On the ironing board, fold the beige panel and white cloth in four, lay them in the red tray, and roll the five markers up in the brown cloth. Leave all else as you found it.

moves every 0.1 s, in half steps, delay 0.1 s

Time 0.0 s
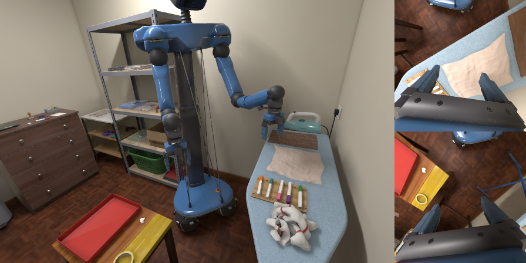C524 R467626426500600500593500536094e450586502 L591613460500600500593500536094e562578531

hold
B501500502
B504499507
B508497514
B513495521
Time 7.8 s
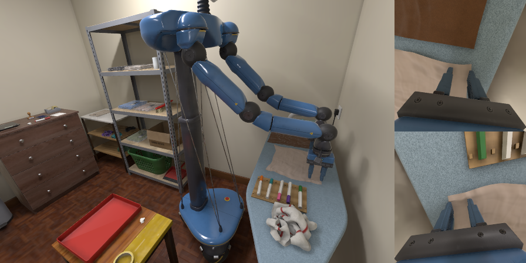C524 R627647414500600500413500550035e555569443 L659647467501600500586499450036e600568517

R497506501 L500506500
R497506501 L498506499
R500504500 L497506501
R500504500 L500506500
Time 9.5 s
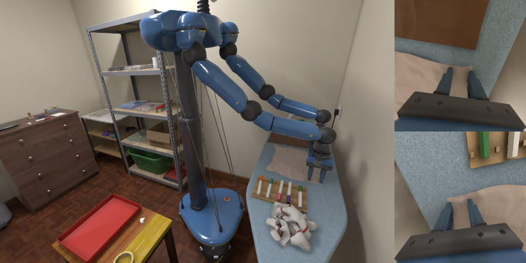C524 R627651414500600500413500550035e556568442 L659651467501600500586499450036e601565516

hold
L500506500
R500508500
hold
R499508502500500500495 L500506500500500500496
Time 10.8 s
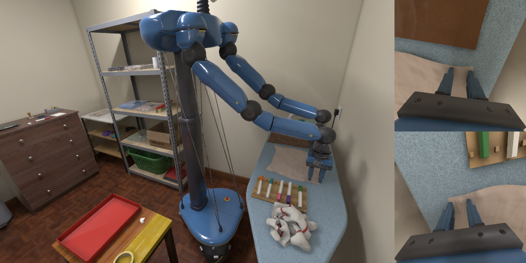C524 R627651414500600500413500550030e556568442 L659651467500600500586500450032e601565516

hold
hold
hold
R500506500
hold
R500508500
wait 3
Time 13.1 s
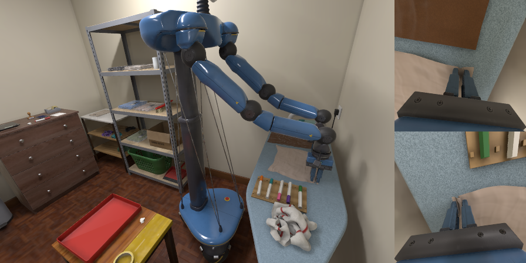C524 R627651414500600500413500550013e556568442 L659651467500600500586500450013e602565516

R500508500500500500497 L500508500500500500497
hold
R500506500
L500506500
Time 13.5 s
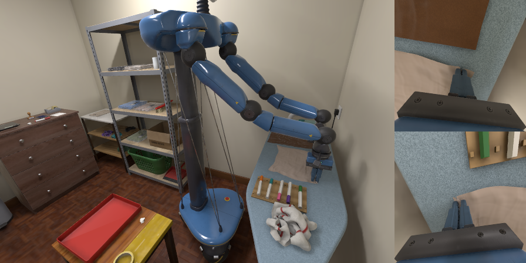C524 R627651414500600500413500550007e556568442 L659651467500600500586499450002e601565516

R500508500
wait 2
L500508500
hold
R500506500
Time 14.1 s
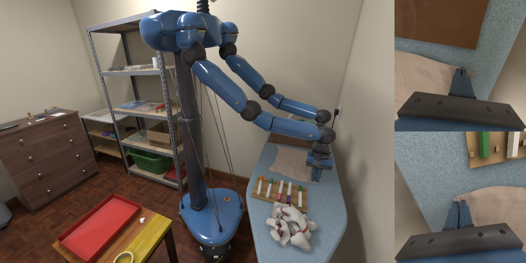C524 R627651414500600500413500550007e556568442 L659651467500600500586500450002e601565516

L500506500
R500508500
hold
hold
hold
R500506500 L500508500
hold
hold
R500508500 L500506500
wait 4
R500506500 L500508500
hold
R500508500
L500506500
hold
hold
hold
R500506500
hold
L500508500
R500508500
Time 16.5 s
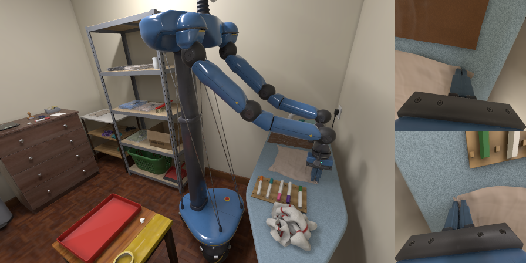C524 R627651414500600500413500550007e556568442 L659651467500600500586500450002e601565516

L500506500
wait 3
L500508500
R500506500
hold
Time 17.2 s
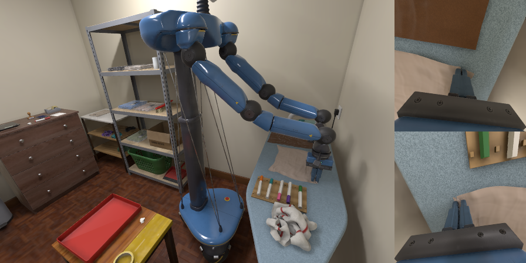C524 R627651414500600500413500550007e556568442 L659651467500600500586500450002e601565516

R500508500 L500506500
hold
hold
hold
hold
R500506500
L500508500
hold
R500508500
L500506500
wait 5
R498498499499502497500 L499498502499500497500
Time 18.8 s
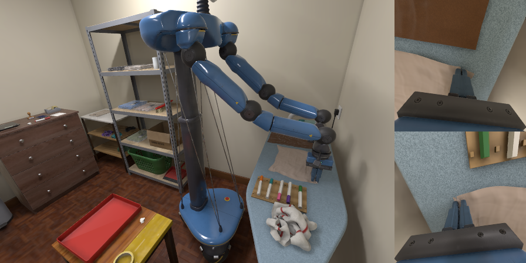C524 R627651414500600500413500550007e556568442 L659651467500600500586500450002e601565516

R497486501 L498486504
R494472504496500494500 L493472506496500494500
R489464506495500491500 L488464508495498491500
R482464512492500488500 L481466514494500489500
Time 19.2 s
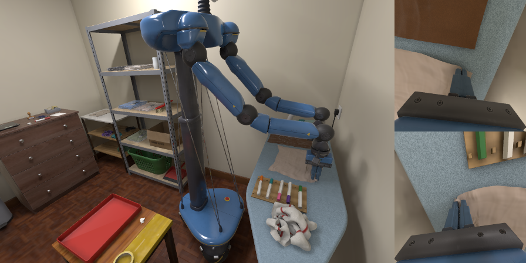C524 R626647414504600498414504551007e552572444 L658647468504600498586496450002e597571519

R479466513491500485500 L479466517491500485500
R475470518491500485500 L474470519490500483500
R472472519489500484500 L474472519492500483500
R472478519490500483500 L472478519491500485500
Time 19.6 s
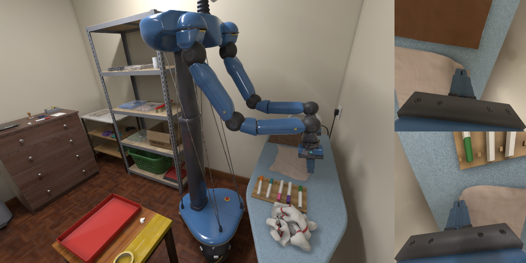C524 R621639418515599491415517550002e539582450 L653639471515598491585482451002e586582528

R472482519490500483500 L472482519490500483500
R470486520490500483500 L470486520489500480500
R469488522490500483500 L467486521488500482500
R466488523488500482500 L466488523490500483500
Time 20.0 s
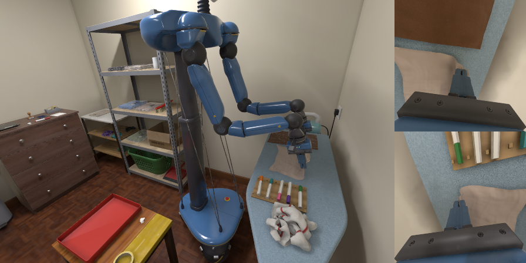C524 R615636422528595484419532548002e525589456 L647636475528595484582467453002e573589538

R466490523488500482500 L468492523490500483500
R475494518491500485500 L475496518491500485500
R484498513496500489500 L482498512494500489500
R491500505498500495500 L491500505
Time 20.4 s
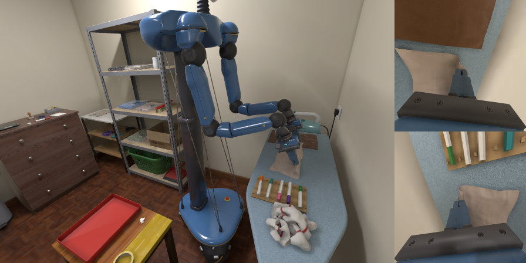C524 R608633426539589477423545545002e511593462 L640634480539589477577455455002e562593548

hold
hold
hold
hold
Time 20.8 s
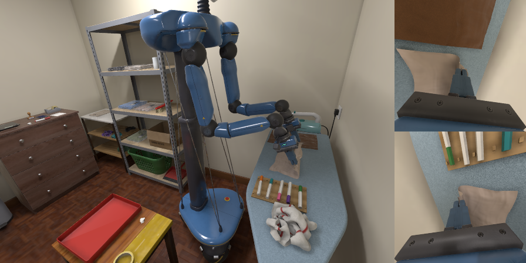C524 R608634427540588477424547545002e508594463 L640634480540588477577453456002e560594550

hold
hold
R491502507497500497500 L491500507497500497500
R482504512495500491500 L482502512495500491500
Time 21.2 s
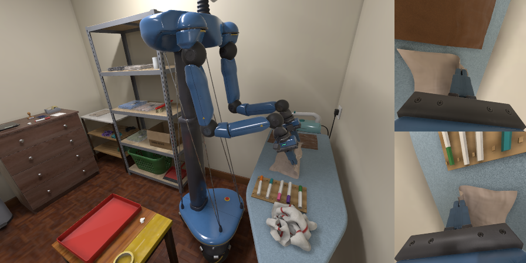C524 R608634427541588476424547545002e508594463 L639634480541588476576453456002e560594550

R474506519492498488500 L472506519493500486500
R467508525491498485500 L466508523491500485500
R466512524490500483500 L464512524489500484500
R468514523490500483500 L466514523489500484500
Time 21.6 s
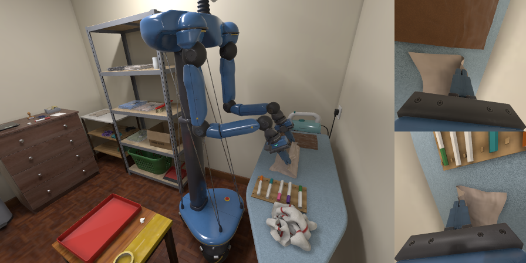C524 R601636432550581471430558541002e493595467 L632636485550581471570442460002e549595561

R472520520493500486500 L470520520493500486500
R474526519494500489500 L473524517494500489500
R476530516493500491500 L476530516494500489500
R476530516493498491500 L476532516494500489500
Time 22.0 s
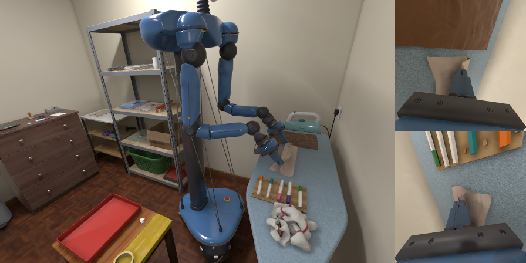C524 R595640436557575467435566538002e484594468 L627640489557575467565434463002e543594568

R481524514495498491500 L481526514495500491500
R487518510496500494500 L488518508495502496500
R494510504 L494510504
L499502502500500500500
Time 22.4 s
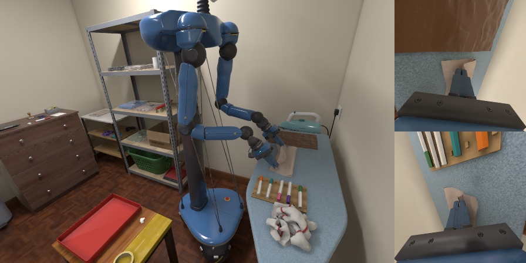C524 R592645438561571464439571535002e477593468 L623645491561571464561429465002e539593574

hold
L501500498
R500500500
hold
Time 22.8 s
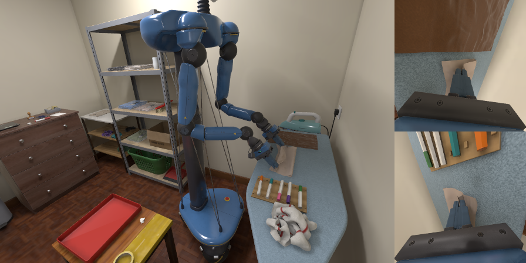C524 R592645438561571464439571535002e477593468 L623645491561571464561429465002e538593574

hold
R497498501500500500509 L497498503501500498509
R492498503501500498529 L493498506501498498529
R485492509 L485494509
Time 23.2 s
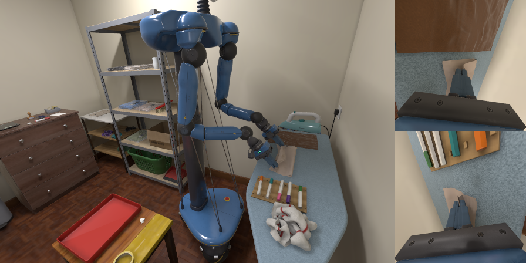C524 R591645438561571465439571535002e477593468 L623645491561571464561429464002e538593575

R479486513502502501537 L478486510500500500533
R476476516504500506500 L475476513502500505500
R474468515505500509526 L476468516507500509509
R483464510506500511500 L482464512508500512500
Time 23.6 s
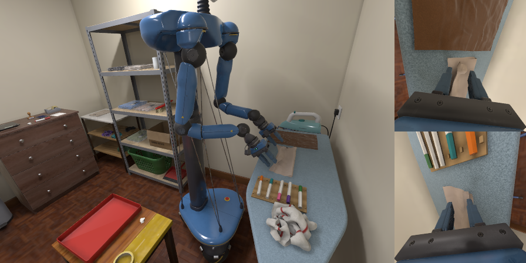C524 R586640441559573466437568537044e472591468 L617640494559573467564432463044e536591579

R489464506509500515500 L489464506507500514500
R497464501510500517500 L498466499510500517500
R506466496511500520500 L506466496513500521500
R512470492512500523500 L511468494512500523500
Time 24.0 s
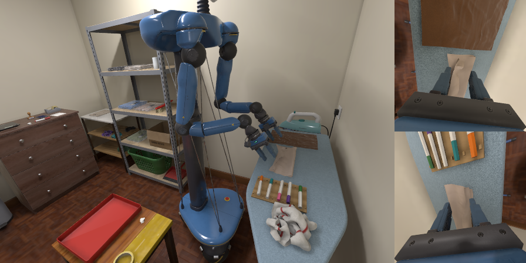C524 R584633442551581471430558541044e474592468 L616633495551581471570442459044e537592577

R515472491512500523500 L515472491513500521500
R515478491510500517500 L516478489510500517500
R514484493508500512500 L512484492508500512500
R508492497 L506492496504500506500
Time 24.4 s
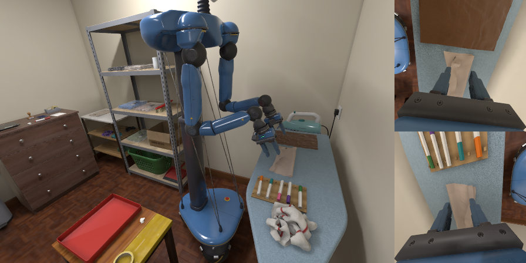C524 R588628440538590478422544545044e487594468 L619628493538590478578456455044e545594566

hold
L499498502
hold
hold
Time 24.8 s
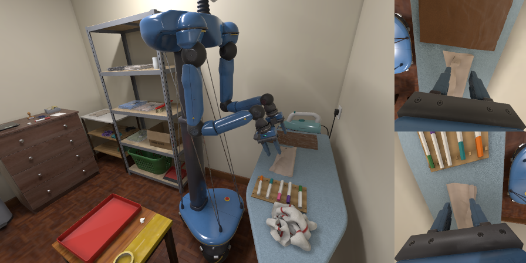C524 R588627440537591479422543546044e491595467 L619627493537591479578458455044e547595563

hold
R509504493504500506496 L509506493502500505496
R521510487506500511488 L518510484507500509487
R531516483509500515500 L527518477509500515500
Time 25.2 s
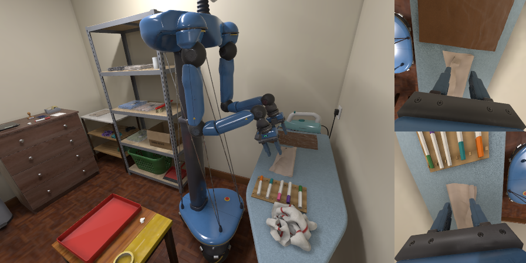C524 R589628439534592480421539546041e493595467 L621628492535592480579460454044e548595562

R537524481511500520489 L532524472511500520483
R537528481512500523500 L532528472513500521500
R534528482513500521492 L528528475513500521492
R528528486511500520500 L524530480513500521500
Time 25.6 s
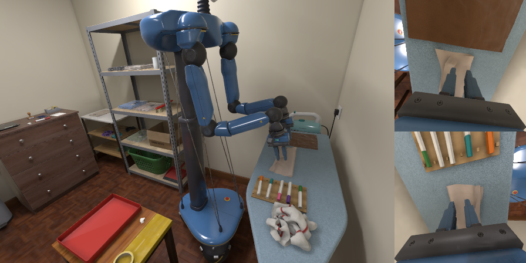C524 R597633435520597488416523549016e508594463 L627634486521597489584476451016e559594550

R524530489511500520496 L523532482511500520496
R524534489512500518500 L521534483509500519500
R522538490510500517500 L520536485510500517500
R517542492507500514500 L516540489509500515500
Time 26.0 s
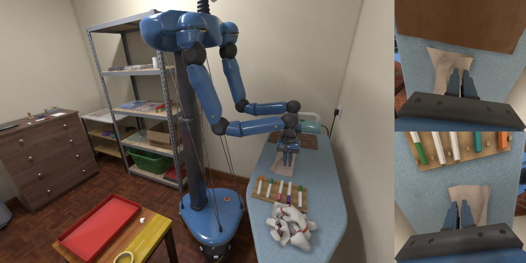C524 R603641432505600497414506550011e522590458 L632641482506600497586493450011e570590540

R511542496506500511500 L509542493506500511500
R503534499 L503534497
R500522500502500501503 L500522500500500500503
R499510502 L497510501
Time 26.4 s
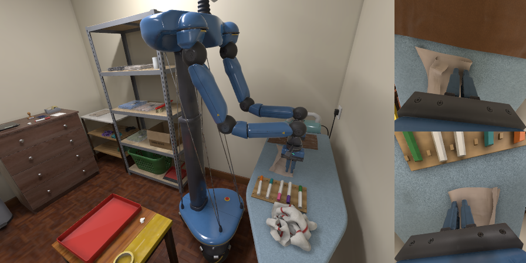C524 R605649431498600501414498550011e530588455 L634649481499600501587502450011e576587535

L497502501500500500500
L500500500500500500497
R500500500500500500495
L500500500500500500495
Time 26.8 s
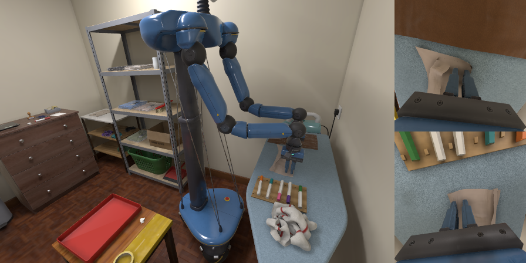C524 R605650432498600501414498550014e530587455 L634650481499600501587501450014e576587535

hold
hold
hold
hold
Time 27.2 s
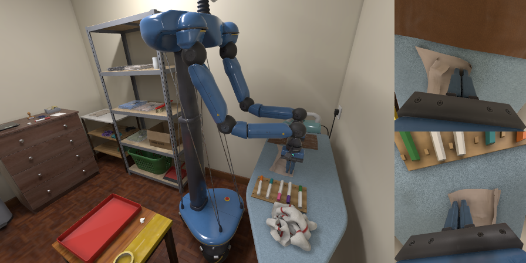C524 R605650432498600501414498550008e530587455 L634650481499600501587501450007e576587535

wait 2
R500502500 L500502500
R500504500
R500504500
R497506501 L500502500
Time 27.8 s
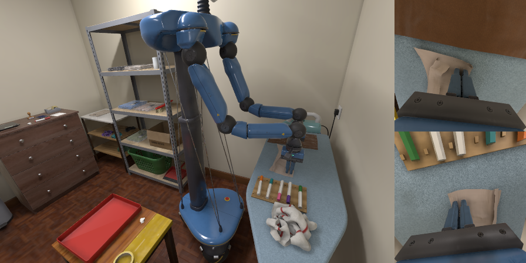C524 R605651432498600501414498550008e530587455 L634651481499600501587501450007e576587535

hold
L500502500
hold
hold
R497504501500500500506 L500502500500500500506
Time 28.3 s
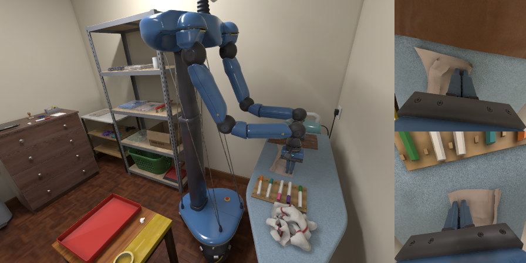C524 R605651432499600501414499550008e530588455 L634651481499600501587501450007e576587535

hold
hold
hold
hold
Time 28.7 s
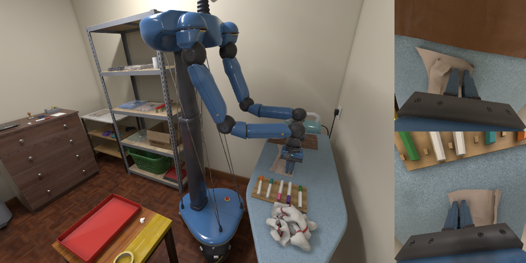C524 R605651432499600501414499550011e529588455 L634651481499600501587501450013e576587535

L500502500
R500504500499500502506 L499502502500500500506
R497506501 L497502503
R495504502502500501506 L497502503502500501506
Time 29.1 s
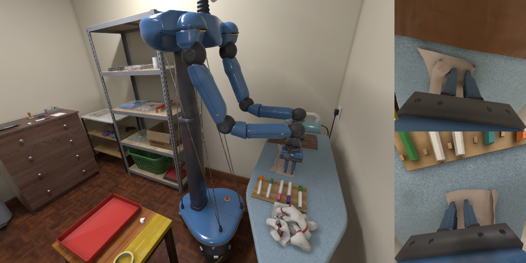C524 R605651432499600500414499550019e529588456 L634651481499600500587501450020e576588535

R494504504 L495502502
R494504504500500500505 L495504502499500502506
R491504505 L494502504
R492504503501500503506 L494502504500500500506
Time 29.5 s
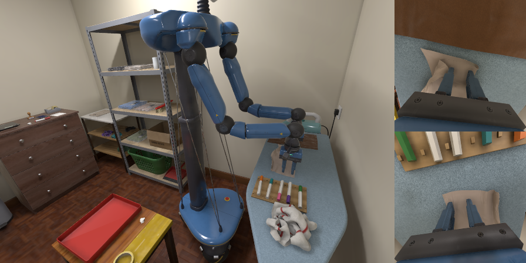C524 R604651432499600500414499550031e528588456 L633651482499600500587501450032e575588536

R492504503501500503500 L494502504
R494504504500500500506 L494502504502500501505
R491504505 L494502504
R494504504501500503505 L494502504500500500506
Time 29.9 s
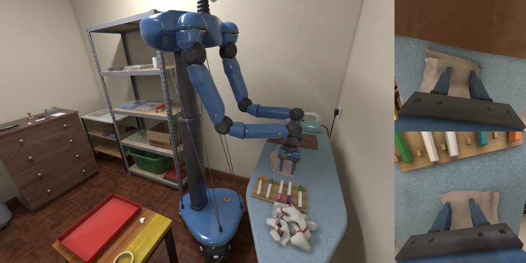C524 R602651433499600500414499550043e527589457 L632651482499600501587501450043e574589537

R492504503501500503500 L494502504
R492504503502500501506 L495504502499500502505
R491504505 L494502504
R494506504499500502506 L494502504502500501506
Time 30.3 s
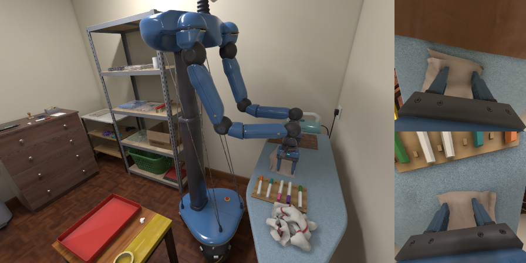C524 R601651434499600501414499550054e525589457 L630651483499600500587501450054e573589538

R492504503 L494502504
R492504503502500501505 L495502502500500500506
R494504504 L495502502
R494504504501500503506 L495502502501500503506
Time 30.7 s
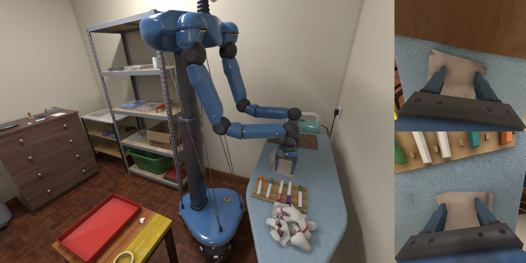C524 R600651435499600501414499550065e524590458 L629651484500600500587501450066e571590539

R491504505 L494502504
R492504503500500500506 L494502504500500500505
R492504503 L494502504
R492504503501500503505 L494502504502500501506
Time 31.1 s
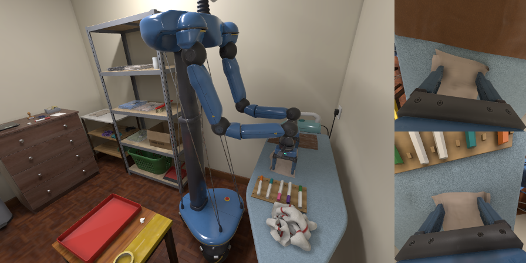C524 R599651435500600500414500550077e523590458 L628651485499600500587501450077e571590540

R492504503 L494502504
R492504503501500503506 L494502504499500502506
R491504505 L494502504
R492504503502500501505 L495502502502500501505
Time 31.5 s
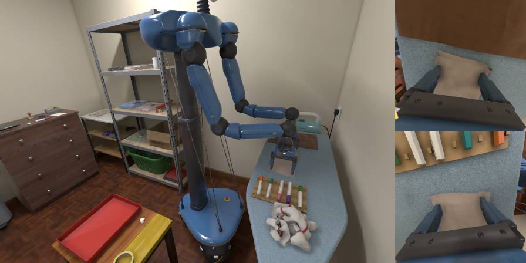C524 R597650436499600500414499550089e522591458 L627651485499600500587501450089e570591541

R491504505 L492502503
R492504503 L492502503
R492504503 L494502504
R492504503 L494502504
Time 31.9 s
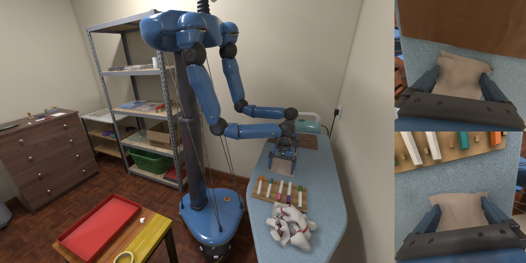C524 R596651437500600501413499550094e520591459 L625651486500600501587501450094e568591542

hold
hold
hold
R500484504499506502500 L501484503498500499500
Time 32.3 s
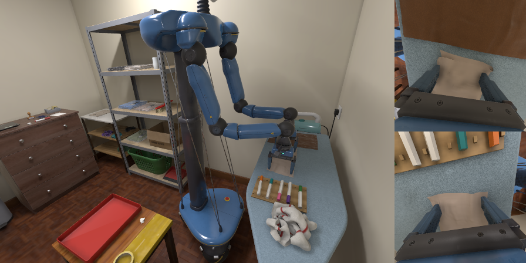C524 R596651437500600501413499550094e519591459 L625651486500600501586501450094e568591542

R503468508499514502492 L504466506496500494500
R510464513499522502500 L508456512495500491500
R513472521499530502489 L511458520496500494500
R517480527500534500500 L518462525496500494500
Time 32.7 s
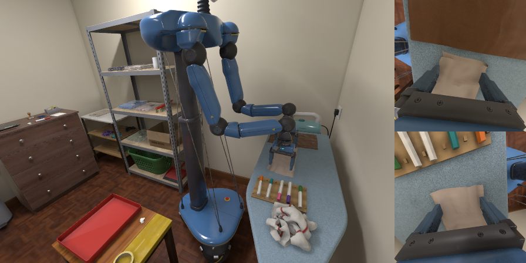C524 R598644440499600500423499563083e521591460 L626642489504600497586495450094e566592545

R521484533500534500493 L522468531497500492500
R523486538500534500500 L524474534497500492500
R526488542500534500494 L527476538496500494500
R528490542500534500500 L528476540496500494500
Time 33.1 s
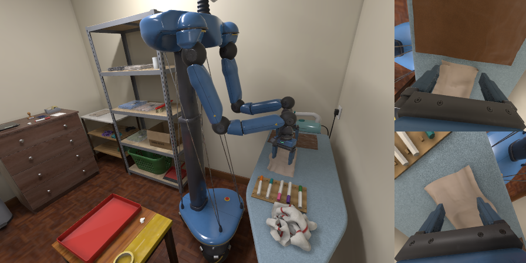C524 R603641448499600500442499581070e525590461 L632636496510599494586489450094e564593548

R529492545500534500494 L528478540497500492500
R528494547500534500500 L526480540495500491500
R528496547500536500494 L527482538495500491500
R527498544500536500500 L527482538496500494500
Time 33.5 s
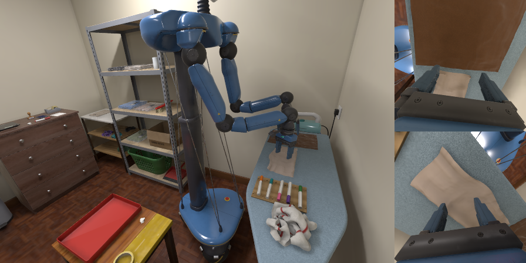C524 R609640458498600500466500594058e530588464 L638631505516598491585482451094e563593552

R526500542500534500495 L526482535498500495500
R526500540500534500500 L524482534498500495500
R526500542500534500495 L523482532496500494500
R526502542498534499500 L523482532496500494500
